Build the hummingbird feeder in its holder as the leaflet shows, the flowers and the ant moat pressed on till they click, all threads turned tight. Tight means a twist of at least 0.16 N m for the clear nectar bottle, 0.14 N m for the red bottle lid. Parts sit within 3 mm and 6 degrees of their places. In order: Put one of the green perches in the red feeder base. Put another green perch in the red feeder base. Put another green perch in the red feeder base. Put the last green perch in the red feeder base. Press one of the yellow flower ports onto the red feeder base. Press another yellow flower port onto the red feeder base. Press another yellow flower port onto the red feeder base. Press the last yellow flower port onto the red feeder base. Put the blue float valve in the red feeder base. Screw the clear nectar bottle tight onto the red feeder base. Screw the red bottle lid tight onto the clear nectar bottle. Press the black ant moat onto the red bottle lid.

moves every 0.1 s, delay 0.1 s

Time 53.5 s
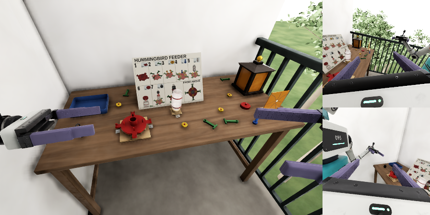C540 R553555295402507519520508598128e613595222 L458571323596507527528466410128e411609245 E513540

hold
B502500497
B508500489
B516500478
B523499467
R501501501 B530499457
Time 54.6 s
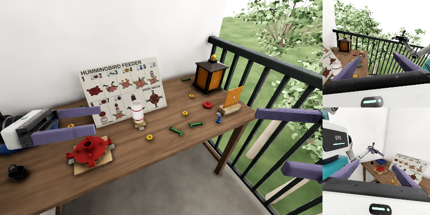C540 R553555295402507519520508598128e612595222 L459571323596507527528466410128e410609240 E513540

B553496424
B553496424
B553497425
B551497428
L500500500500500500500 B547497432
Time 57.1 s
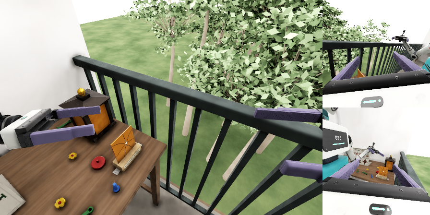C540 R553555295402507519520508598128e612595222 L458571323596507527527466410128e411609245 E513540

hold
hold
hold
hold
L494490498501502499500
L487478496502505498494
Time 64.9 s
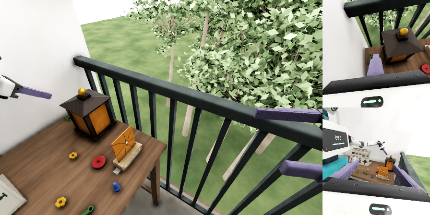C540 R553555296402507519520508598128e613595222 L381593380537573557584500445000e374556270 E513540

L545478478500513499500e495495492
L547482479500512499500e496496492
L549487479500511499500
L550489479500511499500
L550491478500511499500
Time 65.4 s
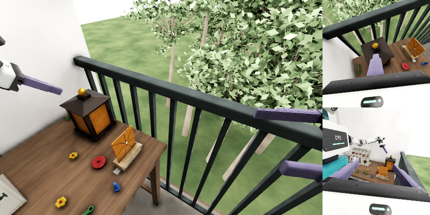C540 R553556295402507519520508598128e612595222 L406581369549574547569501427000e371551265 E513540

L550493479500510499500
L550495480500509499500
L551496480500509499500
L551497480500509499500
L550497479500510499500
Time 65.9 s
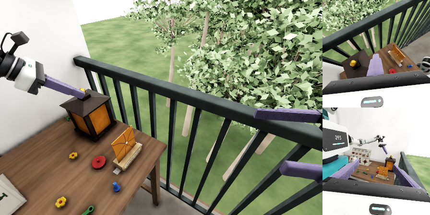C540 R553556296402507519520508598128e612595222 L435577357557573537554500416000e371552265 E513540

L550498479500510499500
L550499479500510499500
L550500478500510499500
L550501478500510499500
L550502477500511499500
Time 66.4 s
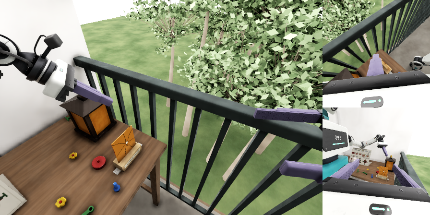C540 R553556295402507519520508598128e612595222 L463576345563573526538500407000e378560275 E513540

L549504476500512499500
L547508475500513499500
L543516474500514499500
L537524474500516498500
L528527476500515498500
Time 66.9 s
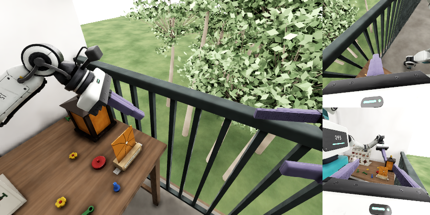C540 R553556295402507519520508598128e612595222 L489580331568572510515500401000e390569286 E513540

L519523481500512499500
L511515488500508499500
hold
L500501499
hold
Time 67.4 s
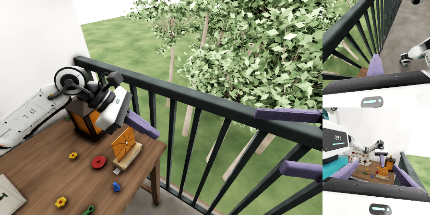C540 R553556295402507519520508598128e612595222 L499590323571571497495500400000e395575287 E513540

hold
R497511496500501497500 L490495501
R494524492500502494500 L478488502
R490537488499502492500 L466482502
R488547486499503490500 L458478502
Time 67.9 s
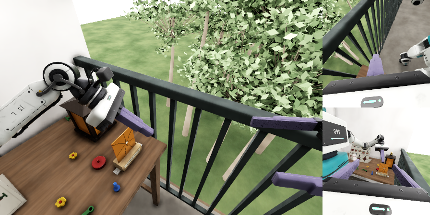C540 R551563293403513521522507597128e612596218 L492587323571570497496500400000e392573285 E513540

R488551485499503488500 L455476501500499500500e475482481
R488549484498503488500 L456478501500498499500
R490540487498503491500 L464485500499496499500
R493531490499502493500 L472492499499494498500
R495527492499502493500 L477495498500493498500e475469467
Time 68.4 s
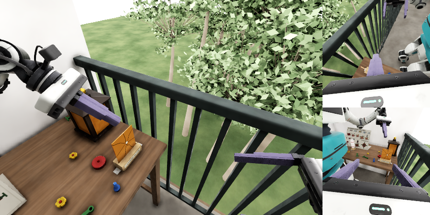C540 R544588285409531526529504596128e608599201 L470576324572569501501500400000e378562274 E513540

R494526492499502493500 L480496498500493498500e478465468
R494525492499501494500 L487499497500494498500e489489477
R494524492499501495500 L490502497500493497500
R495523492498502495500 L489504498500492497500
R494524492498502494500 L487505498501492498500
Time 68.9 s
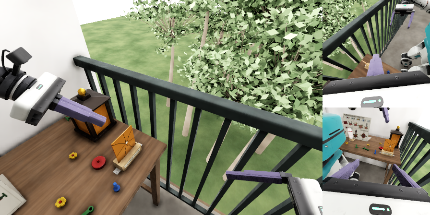C540 R541602281414542529533502595128e605599192 L461575322575566511515500401000e370555258 E513540

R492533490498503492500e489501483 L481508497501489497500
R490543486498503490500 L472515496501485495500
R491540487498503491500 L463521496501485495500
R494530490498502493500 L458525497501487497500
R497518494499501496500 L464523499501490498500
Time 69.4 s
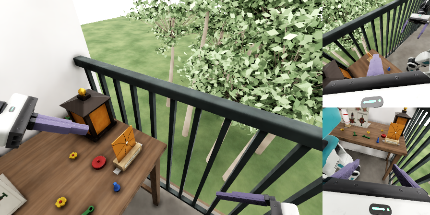C540 R537621275423555531538500593128e600599182 L446583321575559531538500408000e377581241 E513540

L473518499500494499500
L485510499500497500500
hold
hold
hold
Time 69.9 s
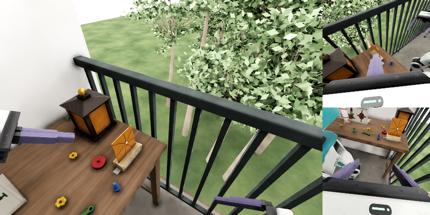C540 R536624274424557532538500592128e599599179 L436589320573557538546500411000e383588229 E513540

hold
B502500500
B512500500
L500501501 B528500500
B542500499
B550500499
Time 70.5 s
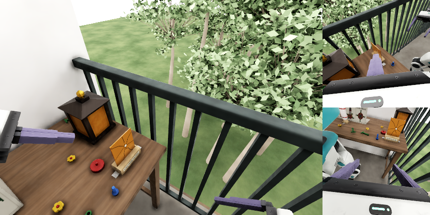C540 R536624274424557532538499592128e599599180 L436589320573557538546501411000e383589230 E513540

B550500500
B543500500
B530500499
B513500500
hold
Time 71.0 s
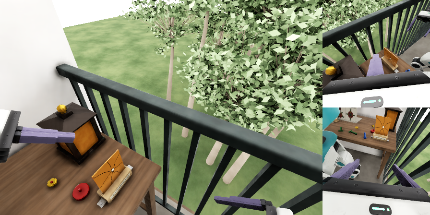C540 R536624273424557531538500592128e599599179 L436590320573558537546500411000e383588229 E513540

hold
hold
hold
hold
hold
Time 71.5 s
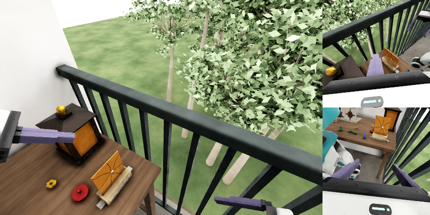C540 R536624274424557531538500592128e599599179 L436589320573558538546500411000e383588230 E513540

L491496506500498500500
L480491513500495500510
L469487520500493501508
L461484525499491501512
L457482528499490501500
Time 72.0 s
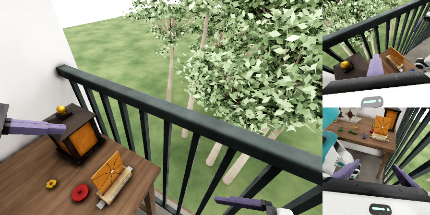C540 R536624274424557532538500592128e599599179 L426585327569558543553500415000e381586233 E513540

L456482528499489501517
L456483527500486501500
L456484526500483501505
L459487524500482501500
L463489521500482501504
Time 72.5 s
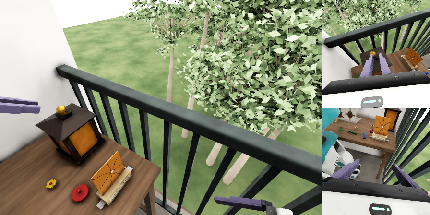C540 R536624274424557532538500592128e599599179 L401575342555560558573500432022e375577240 E513540

L467491518499481501500
L470493515499481501504
L473495513500482501500
L474497513500482500506
L474504514500482500500
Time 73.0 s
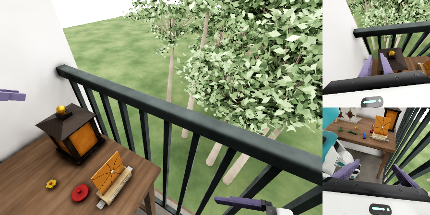C540 R536624274424557531538500592128e599599179 L384571351531561573592500461036e373574241 E513540

L473512515501482501506
L475526517501484500500
L479539519501488500504
L485546518502493500500
L491548516502498500503
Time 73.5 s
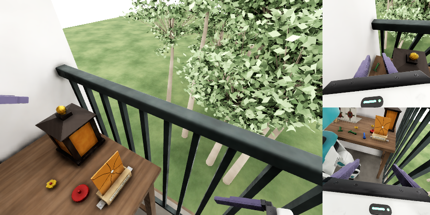C540 R536624274424557532538500592128e599599179 L371585360510560579599500488046e374576240 E513540

L495550514502502500500
L498551513502503500503
L500552512502504500500
L501551512502505500500
L500550512502504500500
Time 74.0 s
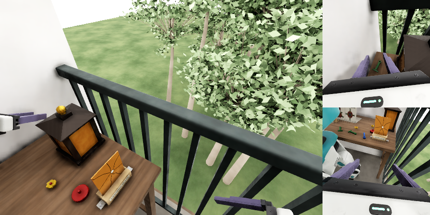C540 R536624274424557532538500592128e599599179 L369613368513557581599500484052e379584241 E513540

L500548512501504499504
L500539510501503499500
L500528506501502500500
L500514503
L500504501
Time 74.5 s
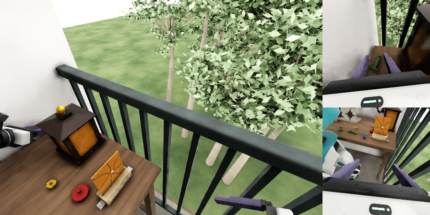C540 R536624274424557531538500592128e599599179 L369634373519555581597500478056e386591249 E513540

hold
hold
hold
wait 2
R500501500 L502510505500500500484
L504520510500501500476
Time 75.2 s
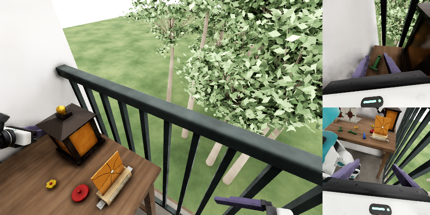C540 R536624274424557531538500592128e599599179 L369634373519555581597500478056e386591250 E513540

L505522511
L504519509
L502511505
hold
L500500500
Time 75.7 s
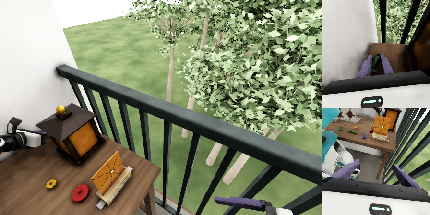C540 R536624274424557531538500592128e599599179 L371644378520555581597500477032e391593257 E513540

L500500499500500500468
hold
hold
hold
hold
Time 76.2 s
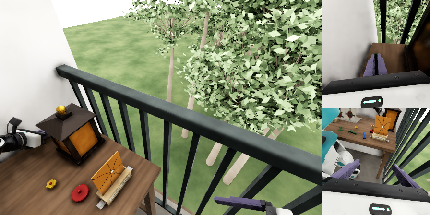C540 R536624274424557531538500592128e599599179 L371644377520555581597500477010e391593257 E513540

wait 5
L500499500
L500489500
L499477498500499500500
L496466489500497500500e487493478
L493460480501496500500e485492468
L491459472501495500500e485491462
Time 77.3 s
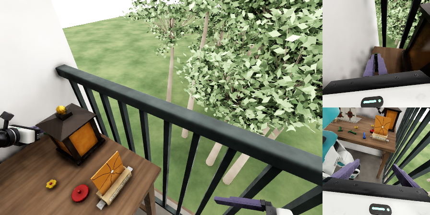C540 R536624274424557531538500592128e599599179 L369632374517555582598500480010e387591251 E513540

L491460468501494500500e489492460
R500500500 L490461466501493499500e494493462
L490461466501493499500e498494465
L493460467501494500500e500495469
L498459469500495500500
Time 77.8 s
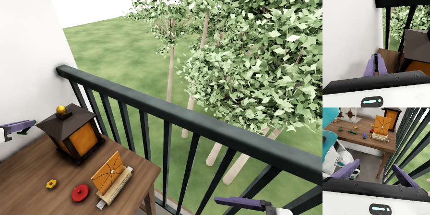C540 R536624274424557531538500592128e599599179 L364610356506554584600500492010e382587230 E513540

L505458472500496499500
L512457476
L521457481499500500500
L527458486499502500500
L532460491499503500500
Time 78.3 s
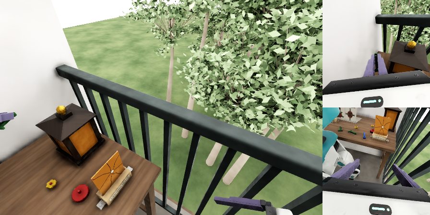C540 R536624274424557531538500592128e599599179 L371586342502554584600500497010e381583219 E513540

L535462493499504499500
L538463496499505499500
L540465499499506500500
L541467501498506500500
L543467502498507500500
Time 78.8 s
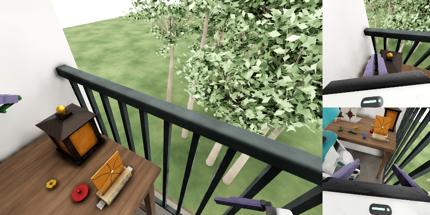C540 R536624274424557531538500592128e599599179 L392565340509556582599500489010e375576226 E513540

L544468503499507500500
L545470503499508500500
L546472503499509500500
L547473503499510500500
L549477501499512500500
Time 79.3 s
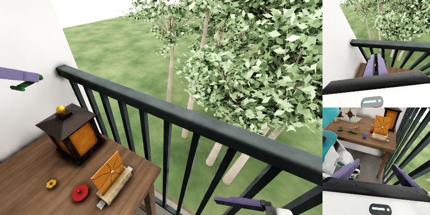C540 R536624274424557531538500592128e599599179 L417548341521558578597500474010e368560242 E513540

L550482498499514500500
L545492494500516500500
L537504491500518499500
L525519487500518499500e499511489
L513532484501518499500
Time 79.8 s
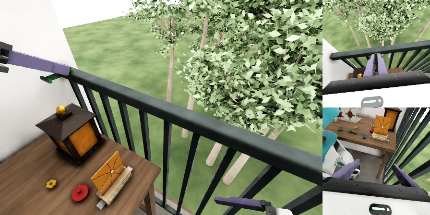C540 R536625274424557531538500592128e599599179 L441544338542560568585500447010e367547252 E513540

R500500500 L502541482501518499500
L495546481501517499500
L492549481501515499500
L491549481501515499500e513532468
L490549481501515499500e513524471
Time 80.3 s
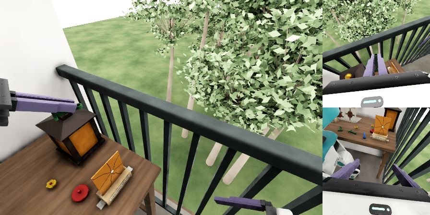C540 R536624274424557531538500592128e599599179 L441569328563557553564500423010e370567236 E513540

L490547482501514500500
L492538485500512500500
L494527489500509500500
L497514494
L499504498
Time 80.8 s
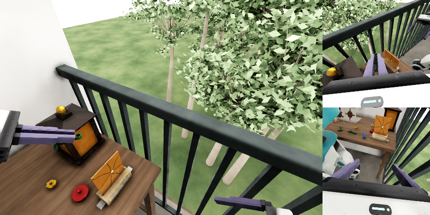C540 R536624274424557531538500592128e599599179 L436589320575554538546500411010e376577224 E513540

hold
hold
B499500501
B498500509
B496500523
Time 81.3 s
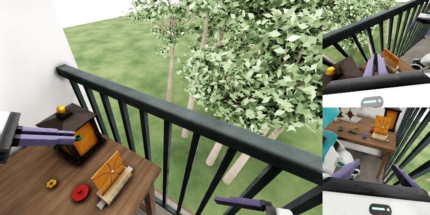C540 R536624274424557531538500592128e599599179 L436589320574555538546500411010e376578224 E513540

B493500538
R499500500 L499500499 B490500551
B489499561
L499500499 B488499567
B488499568
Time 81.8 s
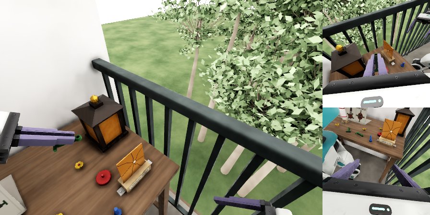C540 R536625274424557531538500592128e598599177 L436589320574555539546500411010e377578228 E513540

B488499564
B490499557
B492500546
L501500501 B494500532
B497500516
